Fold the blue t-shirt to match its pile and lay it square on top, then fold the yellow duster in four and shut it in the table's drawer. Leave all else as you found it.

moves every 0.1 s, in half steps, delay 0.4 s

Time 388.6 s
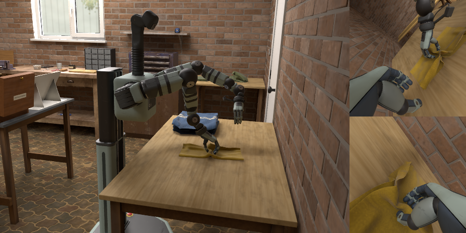C515 R553659655500600500599500486018t514529602i517558604m503562604r490563602e517555623 L592627692498599486514514598032t512483605i518438605m503438605r489437602e536556746

R496504499t499488502i500509501m500505501
Rt499490501i500507501
Rt499491501i500505501
R496506499t499492500m500502501
Rt500501500i500501500m500501500r500497500
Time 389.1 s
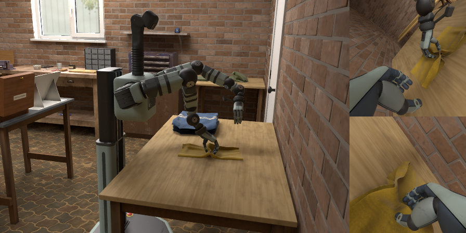C515 R553659655500600500599500486029t513520604i518561605m503563605r490564602e517555623 L592627692498599486514514598032t512483605i518438605m503438605r489437602e536556746

Rt501508499i500496499m500499500r500494500
R496504499t501516498i500492499m500497500
Rt502523495i500488498m500494499
R496506499t503527490i500485496m500492498
Rt502517494i500489498m500493499r500497500
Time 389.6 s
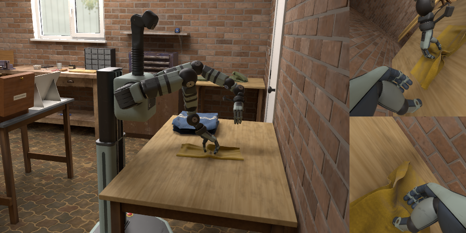C515 R553659655500600500599500486038t512514604i518565605m503565605r490563602e517555623 L592627692498599486514514598032t512483605i518438605m503438605r489437602e536556746

Rt500503499i500496499r500496500
Rt499496503i500499501m500499501r500495500
R494504499t499494503i500500501r500496500
R494506499t499493503m500500501r500497500
Rt500494503i500501501r500497500
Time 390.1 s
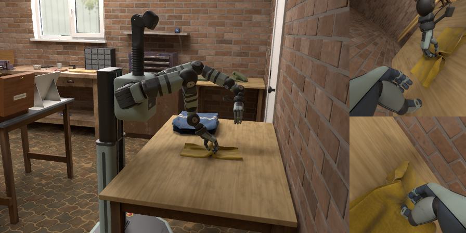C515 R553659655500600500599500486002t514539599i518552603m503556603r490557602e517555623 L592627692498599486514514598032t512483605i518438605m503438605r489437602e536556746

Rt500495502i500502501
R494506499t500496501r500499500
Rt500493501i500504501m500501501r500503500
Rt500491502i500505501m500502501r500506500
Rt500491502i500506501r500506500
R494506499t499491501i500506501m500503501
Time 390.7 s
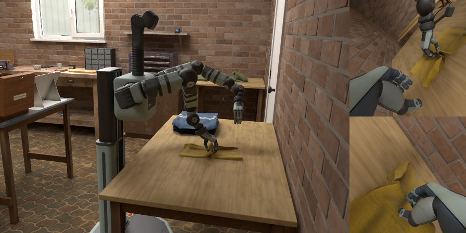C515 R553659655501600500599499486009t513532603i518552604m503556604r490552603e517555623 L592627692498599486514514598032t512483605i518438605m503438605r489437602e536556746

Rt499490501i500506501
R496506499t499490501i500506501
Rt499491501i500506501
R496504497t500498501i500502501r500498500
Rt501508499i500497500m500499500r500495500
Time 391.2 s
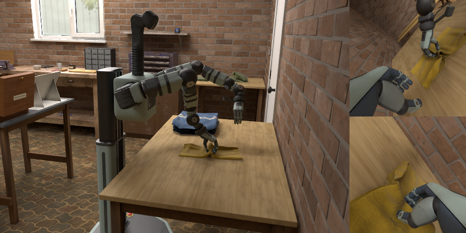C515 R553659655500600500599500486017t513526604i518555605m503557605r490558603e517555623 L592627692498599486514514598032t512483605i518438605m503438605r489437602e536556746

R496506499t502518496i500491498m500496499
Rt502525491i500486496m500493498r500496499
R494504499t502524490i499485495m500492498r500497499
Rt502515493i499489496r500497500
R494504499t501510496i500492498r500497500
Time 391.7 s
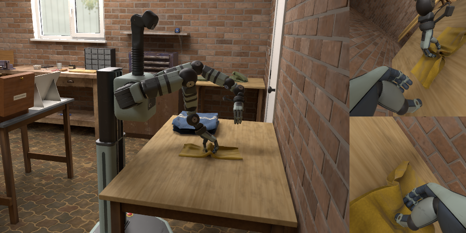C515 R552659655500600500599500486023t513522604i518557605m503558605r490556603e517555623 L592627692498599486514514598032t512483605i518438605m503438605r489437602e536556746

Rt501506498i500494499m500498500r500496500
Rt501502500i500496499
R496506499t500500501i500497500m500499501r500497500
Rt500500501r500497500
R494506499t500500501i500498500
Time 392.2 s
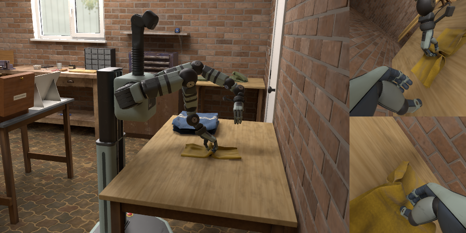C515 R552659655500600500599500486001t513537601i517550604m503551604r490552602e517555623 L592627692498599486514514598032t512483605i518438605m503438605r489437602e536556746

Rt501506498i500495499m500498500r500497499
Rt501510496i500493498m500497499
Rt502517492i499489496m500495498
Rt503521490i499487495m500494498
Rt503524487i499484493m501493497r500498500
R492506498t504525486
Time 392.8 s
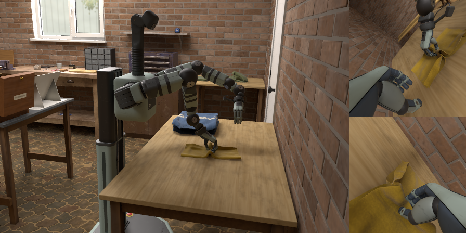C515 R553659655501600500599499486002t513534603i518548604m503549604r489547602e517555623 L592627692498599486514514598032t512483605i518438605m503438605r489437602e536556746

Rt504525486i500483493m500493497r500497500
Rm500493497
Rt505525486
R494506497t505526486i503482493m501493497
hold
hold
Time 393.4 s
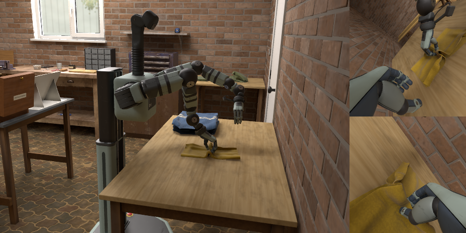C515 R552659655500600501599500486000t512535602i513549604m503548604r489546603e517555623 L592627692498599486514514598032t512483605i518438605m503438605r489437602e536556746

Rt503527485i499481492m500492497r501497499
hold
hold
Rm500492496r500497499
hold
hold
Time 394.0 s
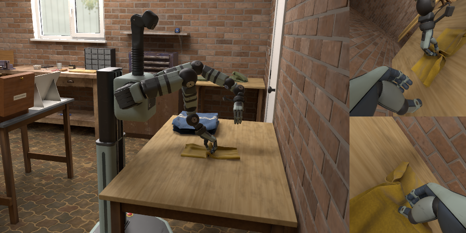C515 R552659654501600500599500485000t514535603i518548605m504547604r489546603e517555623 L592627692498599487514514598032t512483605i518438605m503438605r489437602e536556746

R494500497
R494492497e502502488
R496484497e503504482
R496476497t504528484i502480491e500494480
R496470499e496486487
R498466500t504528484e494482491
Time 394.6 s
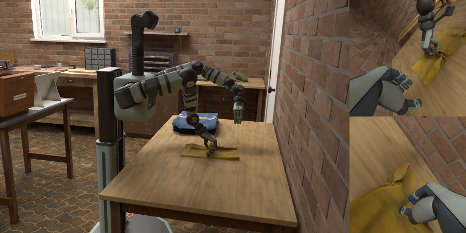C515 R552659655500600500599500486000t512535603i514548605m503546604r489544603e517554623 L592627692498599486514514598032t512483605i518438605m503438605r489437602e536556746

R498466500
R498464500
R498462498
R498460500
R498460500
